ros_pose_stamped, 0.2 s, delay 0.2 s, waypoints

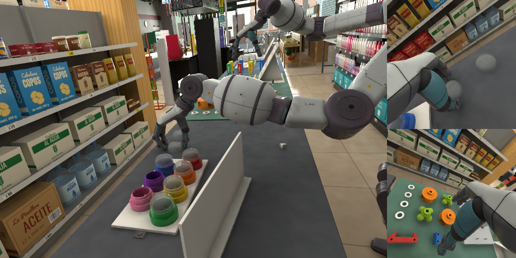R 763 58 272, 0 0 -100, 100 0 0, 119, tips 21 -14 152, 30 130 154, 6 130 155. L 784 685 21, 0 0 -100, -94 -35 0, 54, tips 22 -22 153, 30 -96 155, 6 -96 155. Base. Camera 179 1320 402, 58 -73 -35, -80 -58 -12
right_pose: {position: {x: 0.7630, y: 0.0582, z: 0.2721}, orientation: {x: -0.707, y: -0.707, z: 0.000, w: 0.000}}
right_gripper: {position: 0.1190}
right_thumb: {thumb_x: 0.0213, thumb_y: -0.0136, thumb_z: 0.1519}
right_index: {index_x: 0.0299, index_y: 0.1296, index_z: 0.1536}
right_middle: {middle_x: 0.0057, middle_y: 0.1303, middle_z: 0.1545}
left_pose: {position: {x: 0.7844, y: 0.6849, z: 0.0208}, orientation: {x: 0.822, y: -0.570, z: -0.001, w: 0.001}}
left_gripper: {position: 0.0539}
left_thumb: {thumb_x: 0.0215, thumb_y: -0.0217, thumb_z: 0.1534}
left_index: {index_x: 0.0298, index_y: -0.0962, index_z: 0.1551}
left_middle: {middle_x: 0.0059, middle_y: -0.0958, middle_z: 0.1549}
base: {forward: 0.0000, left: 0.0000, turn_left: 0.000}

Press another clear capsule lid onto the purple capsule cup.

right_pose: {position: {x: 0.7634, y: 0.0582, z: 0.2717}, orientation: {x: -0.707, y: -0.707, z: 0.000, w: 0.000}}
right_thumb: {thumb_x: 0.0212, thumb_y: -0.0135, thumb_z: 0.1519}
left_pose: {position: {x: 0.7844, y: 0.6849, z: 0.0228}, orientation: {x: 0.822, y: -0.570, z: -0.002, w: -0.001}}
left_gripper: {position: 0.0335}
left_thumb: {thumb_x: 0.0225, thumb_y: -0.0354, thumb_z: 0.1514}
left_index: {index_x: 0.0298, index_y: -0.0831, index_z: 0.1530}
left_middle: {middle_x: 0.0059, middle_y: -0.0889, middle_z: 0.1533}
base: {forward: 0.0002, left: -0.0005, turn_left: -0.001}
